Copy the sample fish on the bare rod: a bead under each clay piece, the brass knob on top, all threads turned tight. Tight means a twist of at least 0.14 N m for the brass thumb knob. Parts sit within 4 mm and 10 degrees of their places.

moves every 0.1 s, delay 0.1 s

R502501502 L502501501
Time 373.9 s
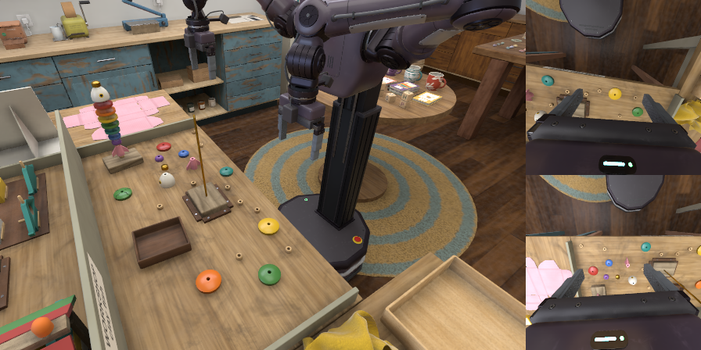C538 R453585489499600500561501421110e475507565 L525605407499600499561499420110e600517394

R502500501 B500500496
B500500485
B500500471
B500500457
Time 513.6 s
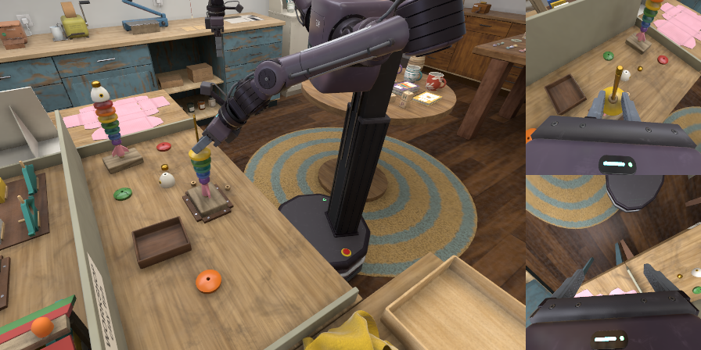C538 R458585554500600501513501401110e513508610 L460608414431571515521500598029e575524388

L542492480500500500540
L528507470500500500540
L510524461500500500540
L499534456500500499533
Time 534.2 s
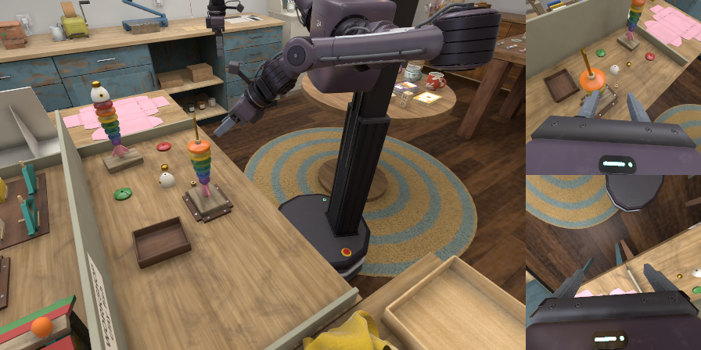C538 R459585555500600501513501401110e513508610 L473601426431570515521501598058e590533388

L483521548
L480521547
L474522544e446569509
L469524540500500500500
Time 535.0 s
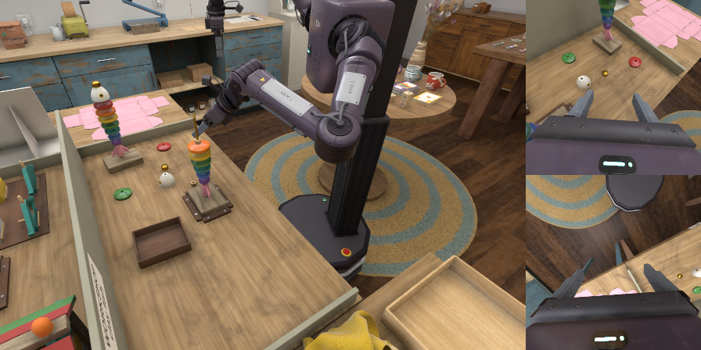C538 R458585554500600501513501401110e513508610 L449621459431571515522500598071e546584392

L463524530
L463524529
L462525529
L462525529
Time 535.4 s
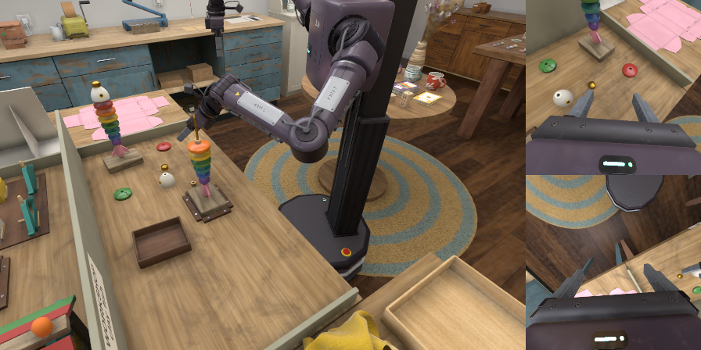C538 R458585554500600501513501401110e513508610 L431632472431571515522500598071e533594405

L463524528
L463524528
L462524527
L463523526
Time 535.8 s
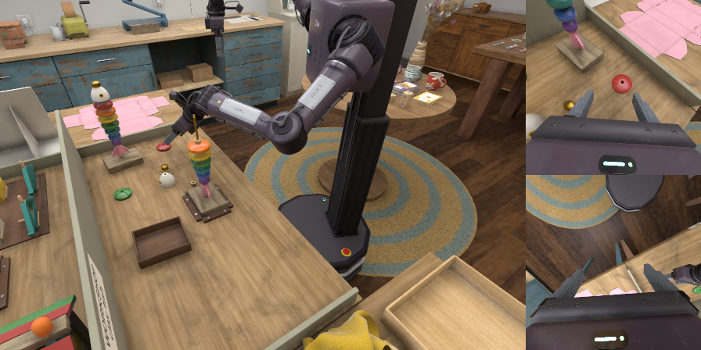C538 R458585554500600501513501401110e513508610 L415643484432571515522501598071e521597419

L471518521
L480512515
L489505507
hold
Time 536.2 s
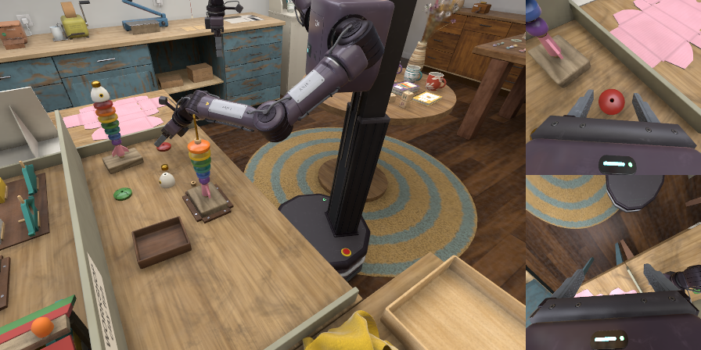C538 R458585555500600501513501401110e513508610 L403651493431571515522500598071e512597433

hold
hold
hold
L501501501
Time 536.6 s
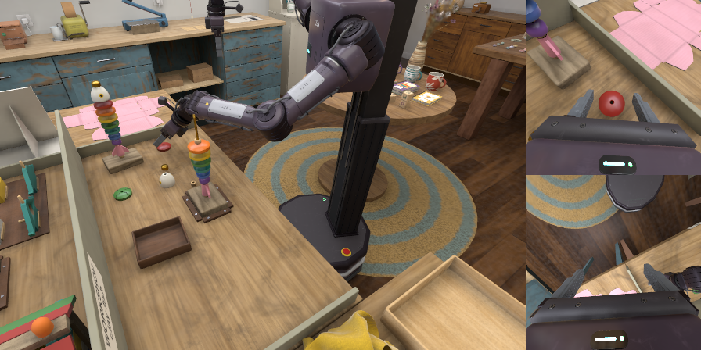C538 R458585554500600501513501401110e513508610 L403650492431571515522500598071e512596433

hold
L502502500
hold
hold
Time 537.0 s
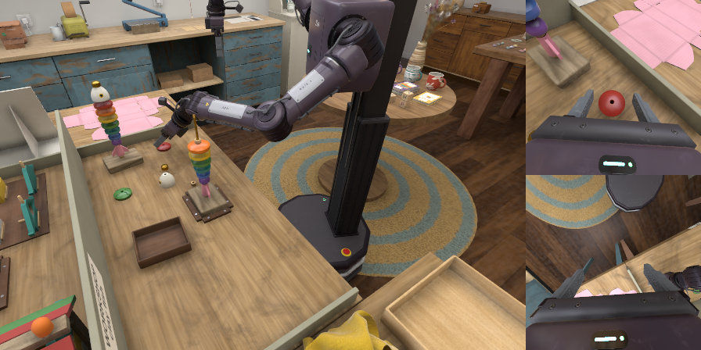C538 R458585554500600501513501401110e513508610 L403651492431571515522500598071e512597433

hold
L500507501
L500514501
L501516501
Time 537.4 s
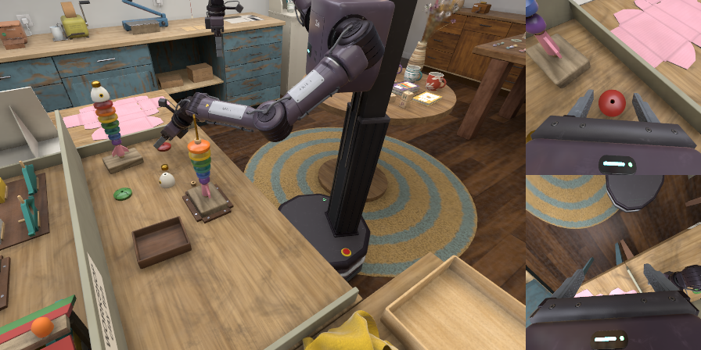C538 R458585554500600501513501401110e513508610 L403653492431571515522500598071e512597433

L501512500
L502507500
hold
hold
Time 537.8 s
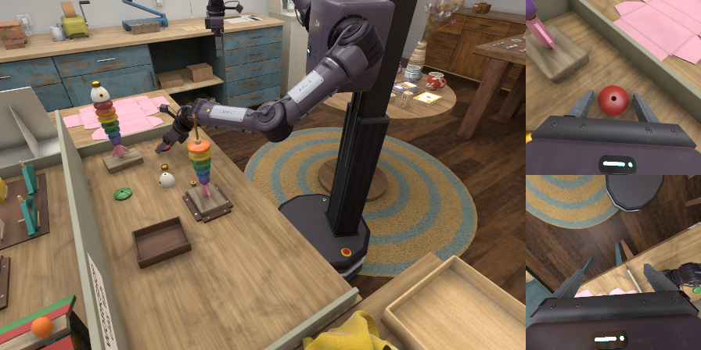C538 R458585554500600501513501401110e513508610 L403657492431571515522500598071e512598434

L501500502500500500477
hold
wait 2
L501500501
hold
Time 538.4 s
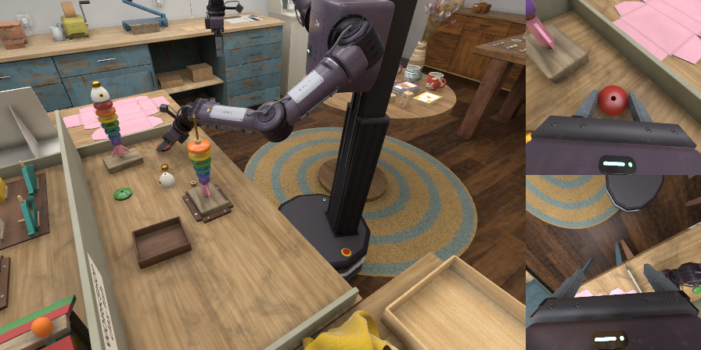C538 R458585554500600501513501401110e513508610 L403657492431571515522500598055e512598435

hold
L501500501500500500492
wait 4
L501499501
hold
hold
hold
L501487500
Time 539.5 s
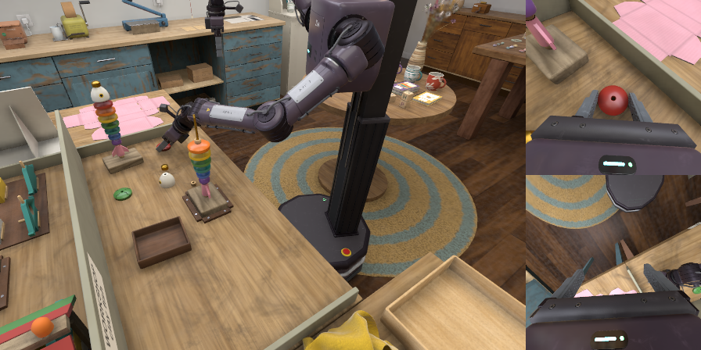C538 R458585554500600501513501401110e513508610 L403657492431571515522500598055e512598435

L503473499
L508462492
L514458483
L519458474
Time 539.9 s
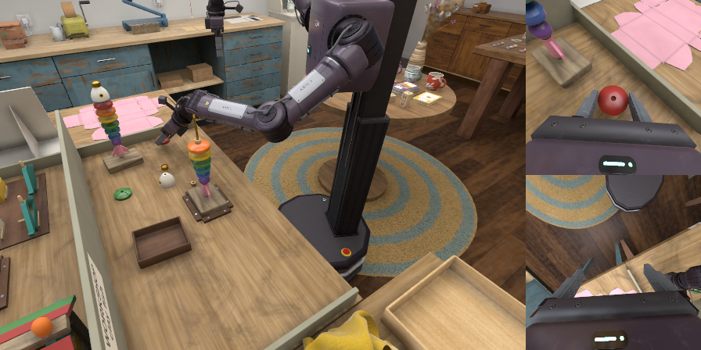C538 R458585555500600501513501401110e513508610 L404647490431571515522500598055e512596430

L523463469
L525467467e518497470
L525467467
L525466467
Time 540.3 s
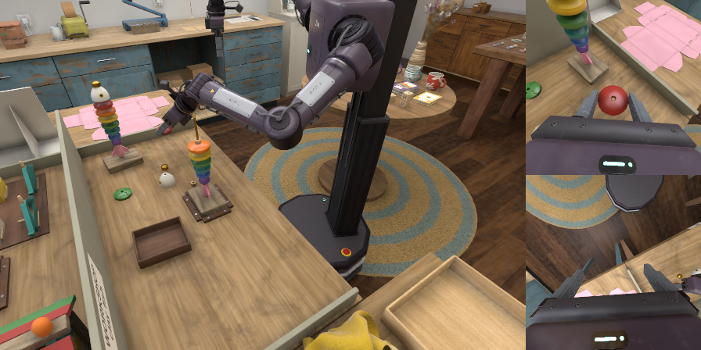C538 R458585554500600501513501401110e513508610 L413630477431570516522500598055e519594417

L525466467
L525467467
L525466467
L526466467
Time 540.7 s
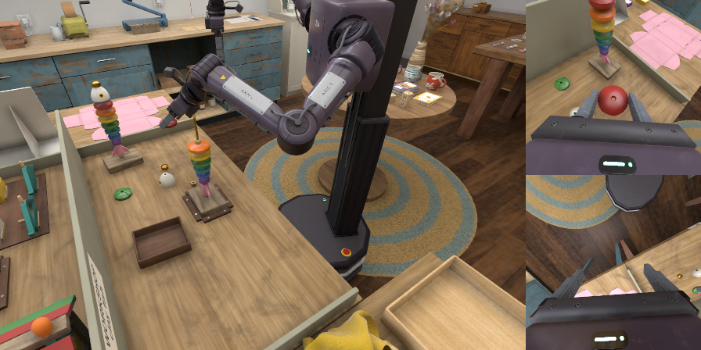C538 R458585554500600501513501401110e513508610 L424614462431570515522500598055e526589406

L526466467
L525465467e525472471
L525465468e528459469
L525465467e534458470
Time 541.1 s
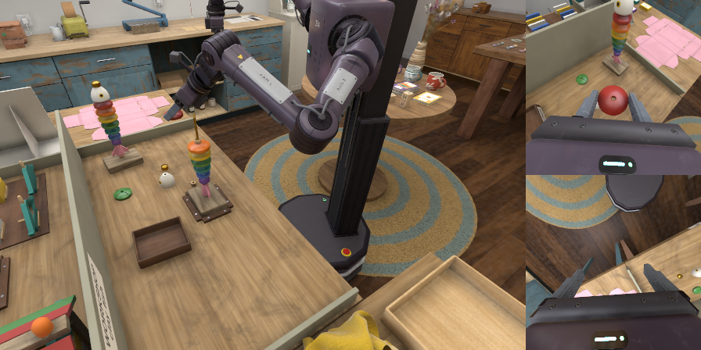C538 R458585554500600501513501401110e513508610 L435599447431570515522500598055e534580395

L526466467e535468478
L526467467e538473482
L526470467e541472485
L526480466e546478488
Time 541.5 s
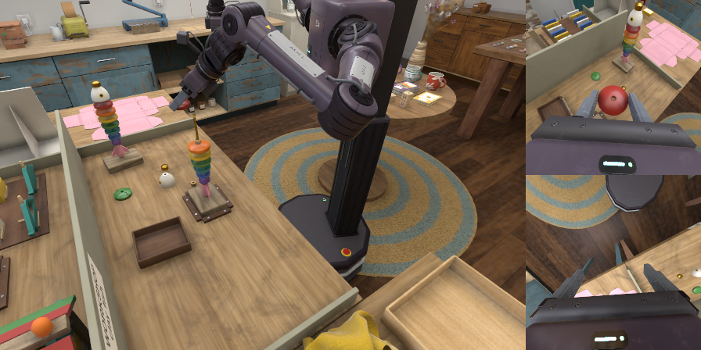C538 R458585554500600501513501401110e513508610 L446584432431571515522500598055e549564385

L525492466
L522501472
L516505480
L508504491
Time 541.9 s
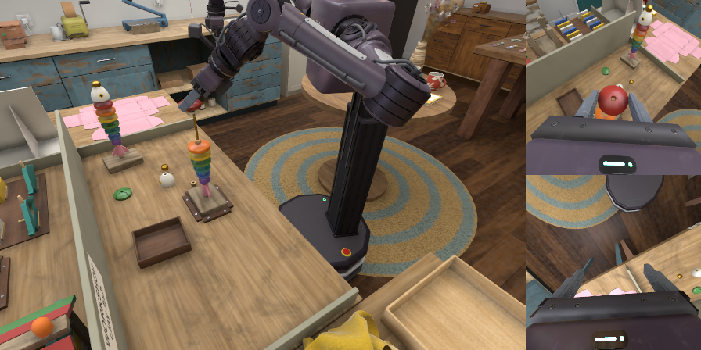C538 R458585554500600501513501401110e513508610 L457579417431571515522500598055e569555381

L503502499
hold
hold
L501503502
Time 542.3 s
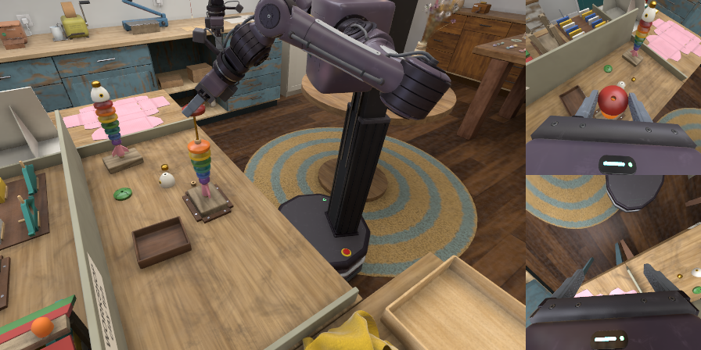C538 R458585554500600501513501401110e513508610 L459581414431571515522500598055e574552382

L501505502
L501508502
L501512502
L501521502
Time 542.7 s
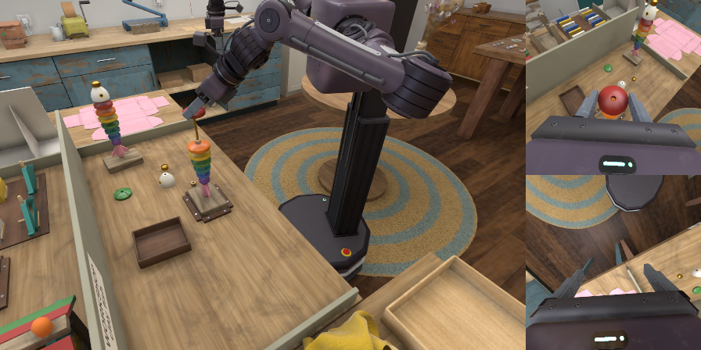C538 R458585554500600501513501401110e513508610 L459583414431571515522500598055e575552382

L501528502
L502531502
L502529501
L502522502
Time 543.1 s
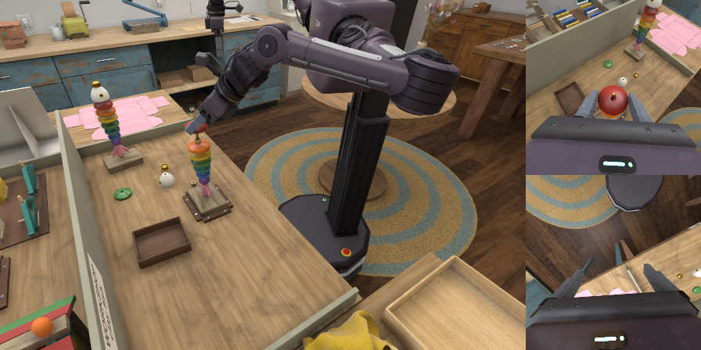C538 R458585554500600501513501401110e513508610 L459594414431571515522500598055e578550382

L502515502500500500512
hold
hold
L501500502
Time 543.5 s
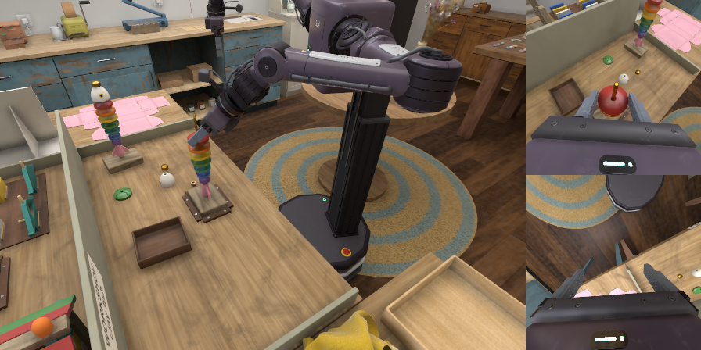C538 R458585554500600501513501401110e513508610 L459601414431571516522500598055e579549382

hold
hold
hold
hold
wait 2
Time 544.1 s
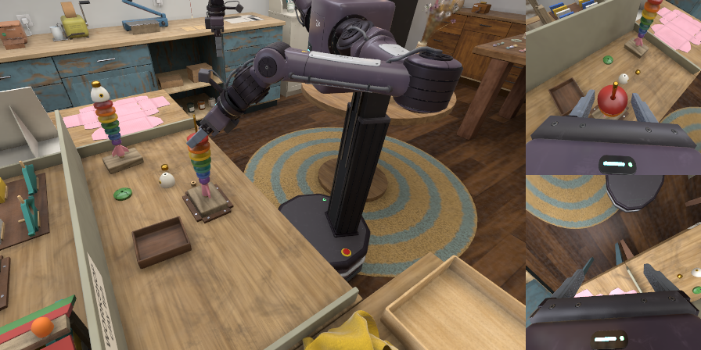C538 R458585554500600501513501401110e513508610 L459601414431571516522500598067e579549382

L501499502
hold
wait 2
L512495499
L525491497500499500462
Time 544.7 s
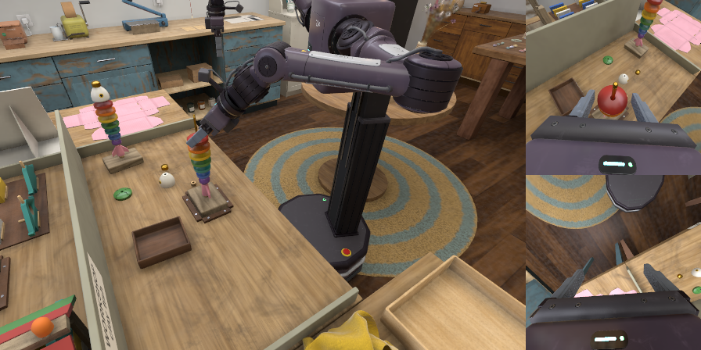C538 R458585554500600501513501401110e513508610 L459601414431571516522500598067e579549382

L539489497500498500500
L544492500499496500500
L533511511499490500500
L515531523500484500500
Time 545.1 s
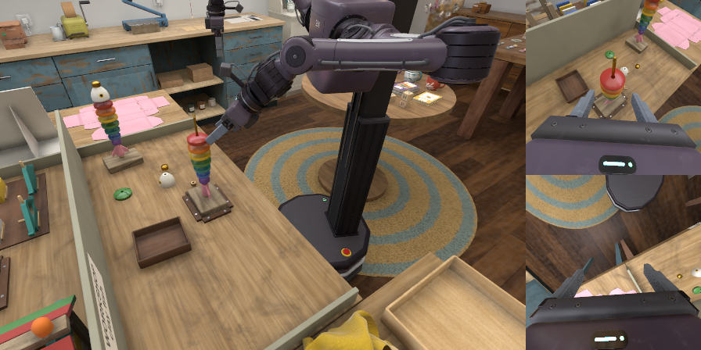C538 R458585554500600501513501401110e513508610 L473597413431571512518500598065e595537388

L501542528501482500500
L494544528501482500500
L486542527500483500500
L479538526499483500500
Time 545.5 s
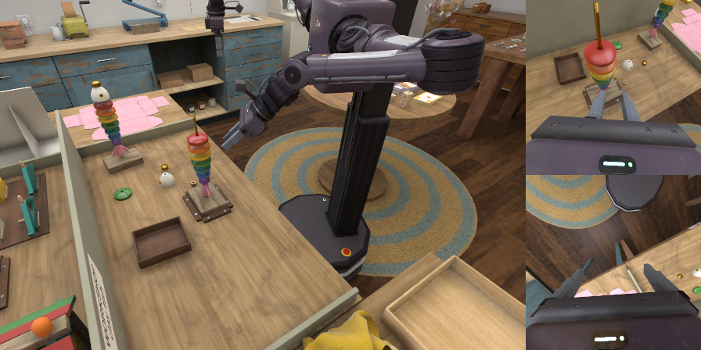C538 R458585554500600501513501401110e513508610 L476613423429571495493499600029e584545383

L472534524499484500500
L466532522500486500500
L464531520500486500500
L464531518499487500500
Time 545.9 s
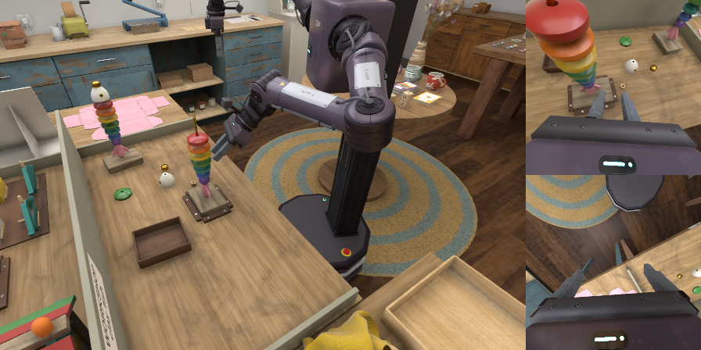C538 R458585554500600501513501401110e513508610 L463629432432570479470499595029e555574385

L465534512499490499500e468521520
L468536504500492499500
L476529497
L485521495500499501500
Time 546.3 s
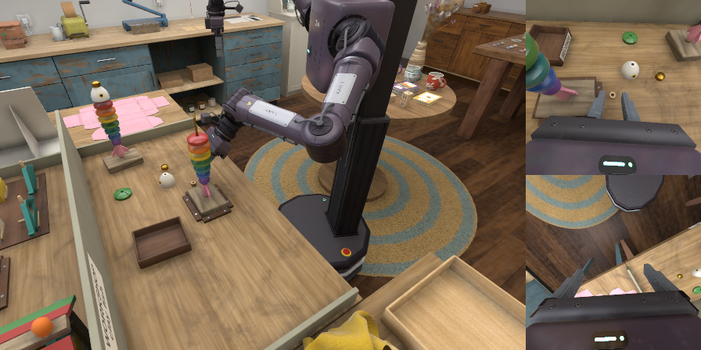C538 R458585555500600501513501401110e513508610 L448645437438571468454500589029e539587396

L492509496
hold
L500499501
hold
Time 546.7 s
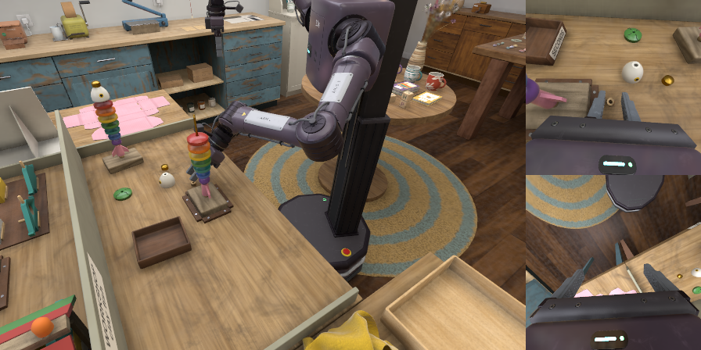C538 R458585554500600501513501401110e513508610 L443651435437571467454500589029e537586397

L501501501
L501507500
L500514500
L500515501
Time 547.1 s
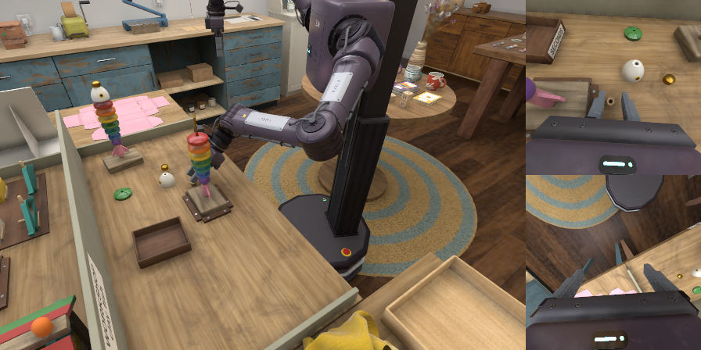C538 R458585554500600501513501401110e513508610 L443653435437571467454500589029e537586396

L501512502
hold
hold
L501500501
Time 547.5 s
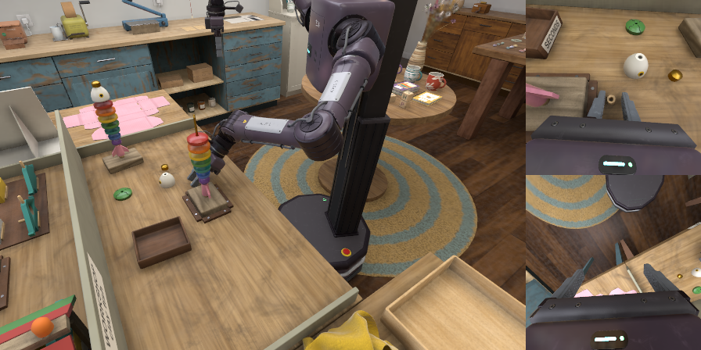C538 R458585554500600501513501401110e513508610 L443657435437571467454500589029e537586397

L501500501500500500484
hold
hold
hold
hold
